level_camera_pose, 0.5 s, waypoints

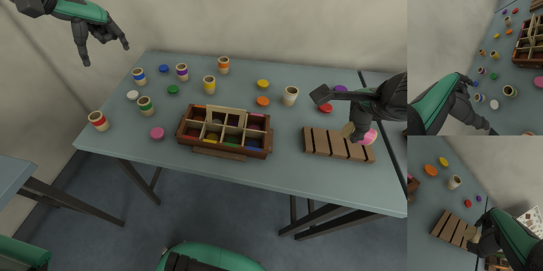R 323 339 251, 25 96 -9, 35 0 94, 21, tips 15 22 124, 14 70 125, 7 45 62, -10 42 56, -22 42 51. L -253 239 437, -10 99 13, -76 0 -65, 63, tips 15 8 124, 15 -97 125, 6 -43 75, -10 -40 66, -22 -39 60. Base. Camera 431, -4 81 58, 100 5 0
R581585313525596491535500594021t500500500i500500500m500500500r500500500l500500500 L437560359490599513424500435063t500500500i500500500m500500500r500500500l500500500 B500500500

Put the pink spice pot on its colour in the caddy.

R575580315550586501521486597005t501514497i502486497r500501500 L458551354505599510420510440036t500482500i500516500
